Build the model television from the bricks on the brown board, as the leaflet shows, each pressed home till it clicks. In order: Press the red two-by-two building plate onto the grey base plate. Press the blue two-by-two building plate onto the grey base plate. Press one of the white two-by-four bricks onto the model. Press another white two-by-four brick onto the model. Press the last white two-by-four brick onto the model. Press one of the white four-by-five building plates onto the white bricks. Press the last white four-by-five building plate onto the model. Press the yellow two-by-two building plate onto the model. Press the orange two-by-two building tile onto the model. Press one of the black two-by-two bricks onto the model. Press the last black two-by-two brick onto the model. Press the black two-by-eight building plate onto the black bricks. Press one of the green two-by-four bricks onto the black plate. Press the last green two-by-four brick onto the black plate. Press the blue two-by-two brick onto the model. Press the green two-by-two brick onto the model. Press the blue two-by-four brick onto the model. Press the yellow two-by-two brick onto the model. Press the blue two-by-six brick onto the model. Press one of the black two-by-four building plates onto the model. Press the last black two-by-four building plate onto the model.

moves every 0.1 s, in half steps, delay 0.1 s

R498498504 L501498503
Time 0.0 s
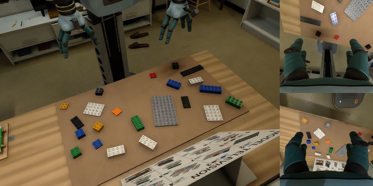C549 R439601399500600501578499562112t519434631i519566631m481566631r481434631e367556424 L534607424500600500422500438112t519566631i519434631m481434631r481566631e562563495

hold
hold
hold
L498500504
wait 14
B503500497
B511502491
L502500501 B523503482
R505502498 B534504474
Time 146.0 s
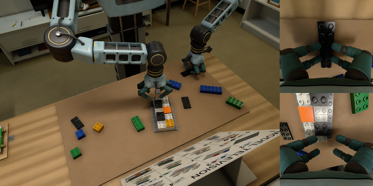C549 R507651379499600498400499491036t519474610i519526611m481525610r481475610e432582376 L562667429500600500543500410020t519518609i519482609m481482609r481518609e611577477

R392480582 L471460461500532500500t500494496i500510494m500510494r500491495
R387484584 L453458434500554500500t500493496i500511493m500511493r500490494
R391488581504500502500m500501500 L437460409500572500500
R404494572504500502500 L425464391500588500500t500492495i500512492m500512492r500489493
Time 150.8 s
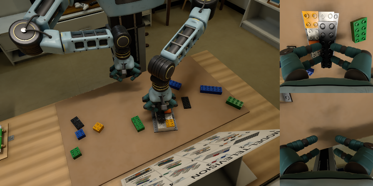C549 R479650401500600500400500491036t519474610i519526610m481526610r481475610e407580382 L514655361500600500400500492017t519516607i519483608m481482608r481519608e556577421

L503530503
L501534503
L501538503
L500536504
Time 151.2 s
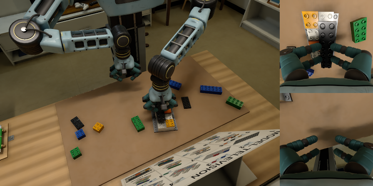C549 R479650402500600500400500491036t519474610i519526610m481526610r481475610e407580382 L514656361500600499400500492017t519515606i519482608m481482607r481518607e556578421

L502502501
R501502498
hold
hold
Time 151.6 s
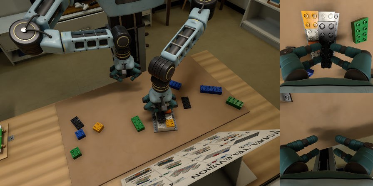C549 R479650401500600500400500491036t519474610i519526610m481526610r481475610e407580382 L514656361500600500400500492017t519515606i519482608m481482608r481518608e557578421

Lt500499501i500506498m500506498r500493498
Lt500498500i500507497m500507497r500493497
L501502503t500499500i500505498m500505498r500495498
R500498500 Li500501499m500501499r500499499
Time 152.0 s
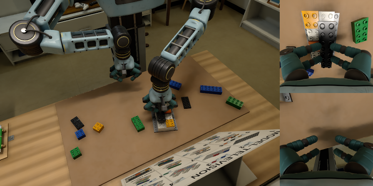C549 R479650401500600500400500491036t519474610i519526610m481526610r481475610e407580382 L514655361500600500400500491017t519515607i519482609m481482608r481518609e556577421

L500502504t500502500i500498500m500498500r500502500
L500500504t500504500i500496500m500496500r500504500
R501500503 L500498504t500508501i500493501m500493501r500507501
L500490504500500500500t500511503i500493502m500493502r500508503
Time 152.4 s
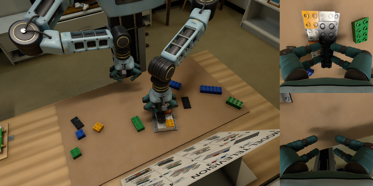C549 R479650401500600500400500491036t519474610i519526610m481526610r481475610e407580382 L514655361500600500400500491022t519517607i519479608m481479608r481521608e557577421

L503478503t500512504r500505502
L515462505500496500500t500510503
L537454510500490500500t500506502
L574460515500480500500t500501500
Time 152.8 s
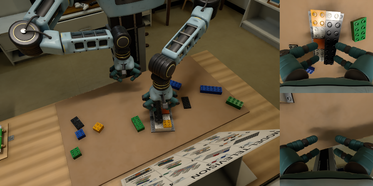C549 R479650401500600500400500491036t519474610i519526610m481526610r481475610e407580382 L516651362500600500401500490036t519526611i519475610m481475610r481526610e560575421

R503500499500502500500 L607476520500470500500t500500499
R506502485500512500500 L630494526500462500500t500499499
R512504468500524500500 L644510530500458500500
R518508444500538500500 L650518530502456501500
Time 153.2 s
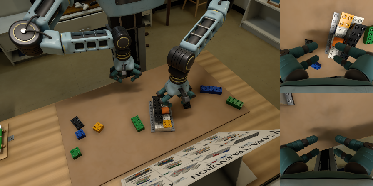C549 R480650399500600500400500496036t519474610i519526610m481526610r481475610e407580382 L535649365500600500404500471035t519526610i519474610m481474610r481526610e576573427

R523512423500554500500 L652520531502456501500
R529514399498570499500 L652522531500456500500
R534516382498582499500 L654522532500456500500
R537518370498590499500 L655522530501456498500
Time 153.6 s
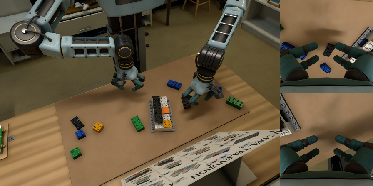C549 R483652386500600500403500525036t519474610i519526610m481526610r481475610e408580382 L557652368500600500413500451035t519526610i519474610m481474610r481526610e587573433

R538520368498592499500 L653520529501458498500
R537520370498590499500 L649520530501458498500
R534520377498584499500 L636522528500462500500
R528522395498574499500 L618522525500466500500
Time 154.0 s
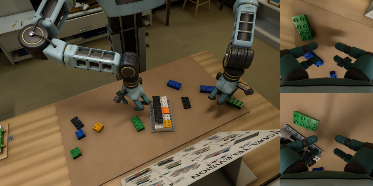C549 R490656362500600501431499573036t519474610i519526610m481526610r481475610e417583379 L585656372499600500429500430035t519526610i519474610m481474610r481526610e597574444

R522522418498558499500 L593522521500474500500
R512522446497538501500 L563522514499482497500
R507520468497522501500 L535520509499490497500
L515512505
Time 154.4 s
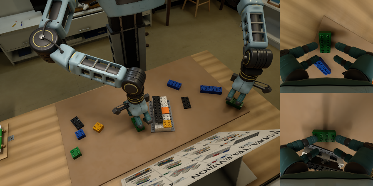C549 R492659352500600501452499588036t519474610i519526610m481526610r481475610e422585379 L597659374499600500438500422035t519526610i519474610m481474610r481526610e598575446

hold
R500502500498502499500
hold
hold
hold
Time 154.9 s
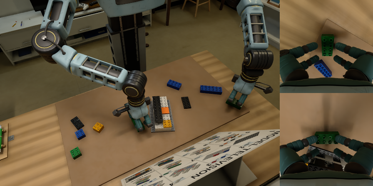C549 R493661350500600500455500589036t519474610i519526610m481526610r481475610e424586379 L598660375500600500439500421035t519526610i519474610m481474610r481526610e598576446

hold
R497498501
L495498502
R497498501
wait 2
R497502503t500501499i500499499m500498499r500501499
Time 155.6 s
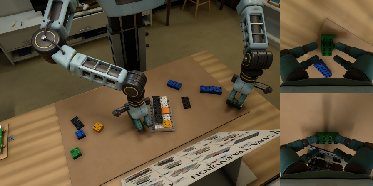C549 R493661350500600500455500589036t519474610i519526610m481526610r481475610e424585379 L598660375500600500439500421035t519526610i519474610m481474610r481526610e598576446

R495506502t500511499i500489499m500489499r500511499
R495512502
R495516502t500506499m500494499r500506499
R497516503t500504500i500495500m500495500r500505500
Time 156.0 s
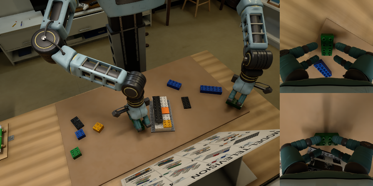C549 R492662350500600500455500589017t519484609i519517610m481517609r481483609e424586379 L598660375500600500439500421035t519526610i519474610m481474610r481526610e598576446

R497514503t500503499i500496498m500496498r500504498
R499512502t500502500i500498500m500497500r500503500
R499508502t500503498i500494496m500495497r500505497
Rt500500501i500500501m500500501r500500501
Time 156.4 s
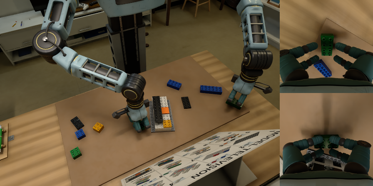C549 R492664350500600500455500589011t519486609i519513609m481513608r481487608e424587379 L598660375500600500439500421035t519526610i519474610m481474610r481526610e598576446

R497502501t500500501i500501501
R494500504t500499501
R491500507
R484502511
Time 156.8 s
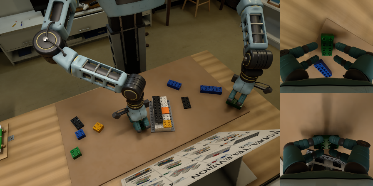C549 R492665351500600500455500589011t519486609i519513609m481513609r481486609e423587379 L598660375500600500439500421035t519526610i519474610m481474610r481526610e598576446

R479502513
R477502512i500501500
R480502511
Ri500502500
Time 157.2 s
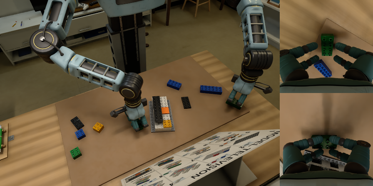C549 R489664352500600500455500589012t519486609i519514609m481513609r481486609e421587380 L598660375500600500439500421035t519526610i519474610m481474610r481526610e598576446

R491500505i500501500
R494494504
R495488502
R497486501i500499500
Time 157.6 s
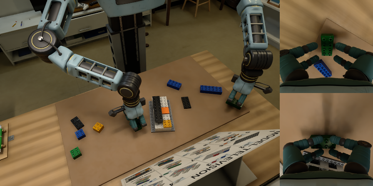C549 R488664353500600500455500589012t519486609i519515609m481513609r481486609e420586380 L598661375500600500439500421035t519526610i519474610m481474610r481526610e598576446

L499498502
hold
hold
hold
R499494502500490500500t500494500i500506500m500506500r500494500e502490494
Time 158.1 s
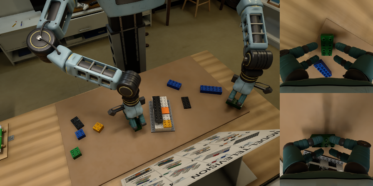C549 R488663353500600500455500589012t519486609i519514609m481514609r481486609e419586380 L598660374500600500439500421035t519526610i519474610m481474610r481526610e598576446

R499488502500480500500t500488501i500512501m500512501r500488501
R499488502500464500500
R499490502500448500500i500508501
R500492500500430500500
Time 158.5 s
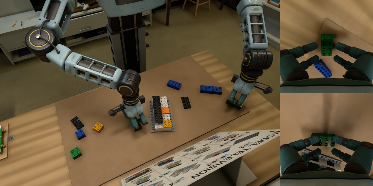C549 R488662353500600500444500583032t519475610i519523610m481523610r481476610e419584379 L598660374500600500439500421035t519526610i519474610m481474610r481526610e598576446

R500494500500416500500
R499496502500406500500
R502496501500402500500
R502496501500402500500
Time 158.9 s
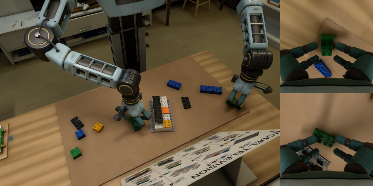C549 R488661353500600500412500548035t519474610i519526610m481525610r481474610e419582378 L598660374500600500439500421035t519526610i519474610m481474610r481526610e598576446

R502498501500402500500
R500498500500404500500
R499498502500408500500
R499500502500420500500
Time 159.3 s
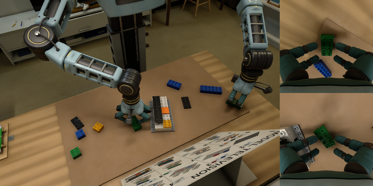C549 R489660352500600500400500502035t519474610i519526610m481526610r481474610e420581378 L598660374500600500439500421035t519526610i519474610m481474610r481526610e598576446

R499500502500432500500
R499498502500450500500
R499498502500466500500
hold
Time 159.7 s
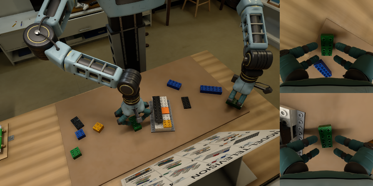C549 R489661352500600500409499460035t519474610i519526610m481526610r481474610e420580377 L598660374500600500439500421035t519526610i519474610m481474610r481526610e598576446

R499498502500492500500
hold
hold
hold
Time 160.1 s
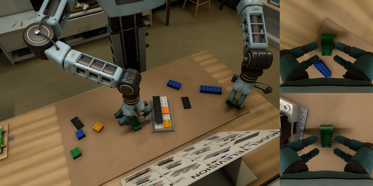C549 R489660352500600500411499455035t519474610i519526610m481526610r481474610e420580377 L598660374500600500439500421035t519526610i519474610m481474610r481526610e598576446

R502510496t500498502i500502502m500502502r500498502
R503522493
R503532493
R502534494
R501528498
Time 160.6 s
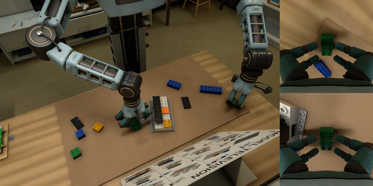C549 R489664351499600500411499455039t519473612i519527612m481527612r481472612e422582377 L598660374500600500439500421035t519526610i519474610m481474610r481526610e598576446

R499520502
R499512502
hold
R499502502501500498500
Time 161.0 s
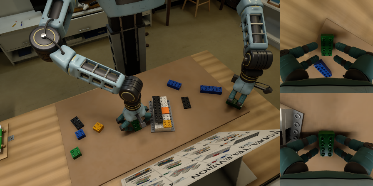C549 R489667351499600500411499455039t519472612i519528612m481527612r481472612e423583378 L598660374500600500439500421035t519526610i519474610m481474610r481526610e598576446

hold
hold
hold
R499496502498502499500t500509497i500491497m500491497r500509497
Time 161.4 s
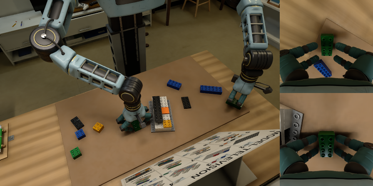C549 R489668351500600500411500455039t519472612i519528612m481527612r481472612e423583378 L598660374500600500439500421035t519526610i519474610m481474610r481526610e598576446

hold
R499498502t500509497i500491497r500509497
R497500501t500501499i500498498m500498498r500502498
Rt500507495i500488493m500489493r500511493
Rt500513490i500480485m500480485r500519485
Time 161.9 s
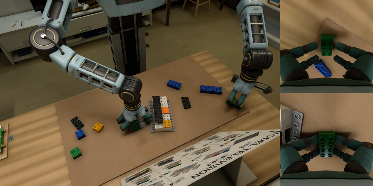C549 R489668351500600500411500455027t519479609i519522610m481522610r481478610e423583378 L598660374500600500439500421035t519526610i519474610m481474610r481526610e598576446

R499490502t500517487i500475479m500476480r500524480
R499478502t500516488
R504456502500502500500t500515489r500522482
R510436502500506500500
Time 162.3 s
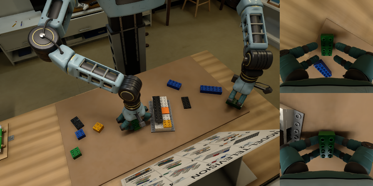C549 R489666351500600499410500455024t519481608i519521609m481521609r481480608e422583378 L598660374500600500439500421035t519526610i519474610m481474610r481526610e598576446

R534420506500516500500
R560412508502530501500
R588422512502544501500
R604442512501552503500
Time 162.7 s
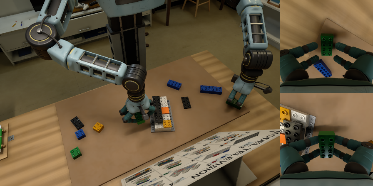C549 R495653351501600500406500465024t519480608i519521609m481521609r481480608e423579376 L598660374500600500439500421035t519526610i519474610m481474610r481526610e598576446

R597474512499550502500
R580498511500540500500
R551514509498526499500
R524518506
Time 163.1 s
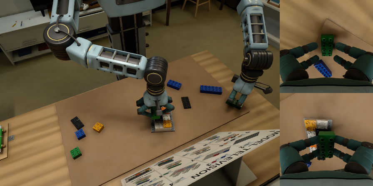C549 R512650353499600500400499492024t519480608i519521609m481521609r481480608e439579375 L598661374500600500439500421035t519526610i519474610m481474610r481526610e598576446

R506514502
hold
hold
hold
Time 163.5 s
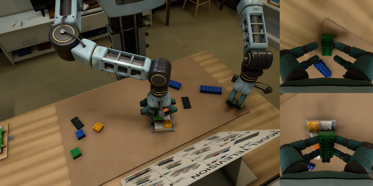C549 R513651353500600499400500495024t519480608i519521609m481521609r481480608e441580375 L598660374500600500439500421035t519526610i519474610m481474610r481526610e598576446

hold
R499500502t500514491m500477480r500522483 Lt500502502i500498502m500498502r500502502
R501502503501500503500 L497502501
R502504505502498505500 L497508501r500501501
R502504505 L497512501
R500504504 L499514502
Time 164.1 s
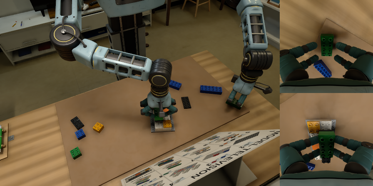C549 R513652353498600500400498494024t519480608i519521609m481521609r481480608e442581375 L598661374500600500439500421039t519527612i519473612m481473612r481527612e597577446

R499504502499500502500 L499514502
R497504501 L499512502500500500500
R497506501 L497512501
R497508501 L497512501
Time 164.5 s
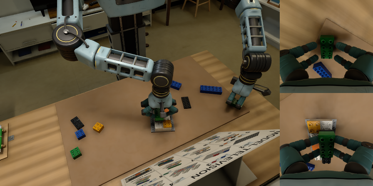C549 R513653353497600500400497494024t519480608i519521609m481521609r481480608e443581376 L598664374500600500439500421039t519528612i519473612m481473612r481527612e597578445

R497510501 L497514501
R497514501 L498514499
R497516501 L498514499
R497520501 L498512499
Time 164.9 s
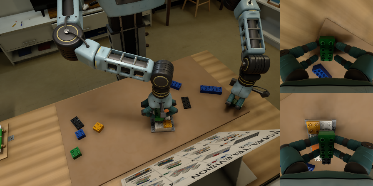C549 R513653353497600500400497494024t519480608i519521609m481520609r481480608e443581376 L598666374500600500439500421039t519528612i519473612m481472612r481527612e595579444

R497524501
R497528501t500515489i500477481m500477481r500522482
R497528501 L500500500500502500500
R497530501 L500500500
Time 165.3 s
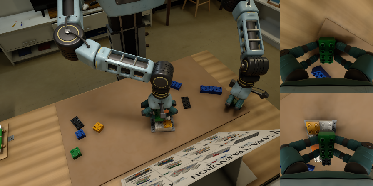C549 R513654353497600500400497494024t519481607i519521609m481521608r481480608e443581376 L598667374500600500439500421039t519528612i519473612m481472612r481527612e594580443

R497534501
R497538501
R497540501
R500502496500500500500
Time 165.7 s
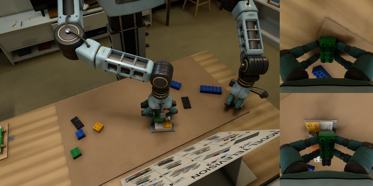C549 R513654353498600499400498494024t519481607i519521608m481521608r481480607e444582376 L598667375500600500438500422039t519528612i519473612m481472612r481527612e594580443

hold
hold
hold
hold
